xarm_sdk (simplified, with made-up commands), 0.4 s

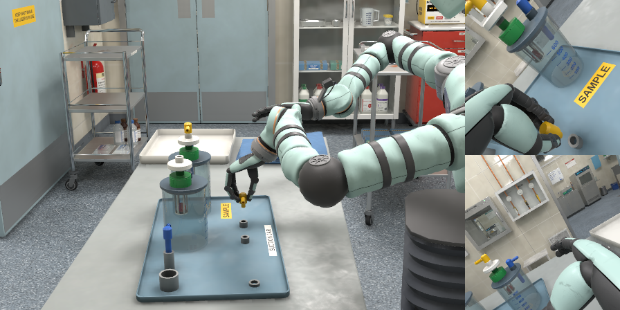R 522 -124 203, 34 91 -24, 94 -35 0, 81, tips 13 -28 91, 18 107 92, 3 108 93. L 556 104 81, 0 0 -100, -99 -12 0, 12, tips 12 -24 105, 18 -49 106, 3 -48 105. Base. Camera 222 1432 620, 25 -92 -30, -97 -25 -2
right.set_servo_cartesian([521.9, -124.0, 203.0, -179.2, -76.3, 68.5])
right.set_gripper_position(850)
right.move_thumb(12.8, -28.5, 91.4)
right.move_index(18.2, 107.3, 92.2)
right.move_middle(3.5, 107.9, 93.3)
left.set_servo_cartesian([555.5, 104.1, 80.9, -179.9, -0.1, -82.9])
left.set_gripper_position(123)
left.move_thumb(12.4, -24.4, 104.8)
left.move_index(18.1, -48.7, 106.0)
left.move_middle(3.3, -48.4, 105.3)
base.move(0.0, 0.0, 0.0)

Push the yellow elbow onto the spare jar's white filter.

right.set_servo_cartesian([521.7, -124.0, 203.0, -179.3, -76.3, 68.6])
right.move_thumb(12.6, -28.0, 92.0)
right.move_middle(3.5, 107.9, 93.2)
left.set_servo_cartesian([560.7, 110.5, 172.6, -179.9, -0.1, -83.7])
left.set_gripper_position(0)
left.move_thumb(13.3, -36.7, 101.7)
left.move_index(16.8, -39.3, 102.9)
left.move_middle(3.3, -45.0, 103.9)
base.move(0.0, -0.1, 0.0)
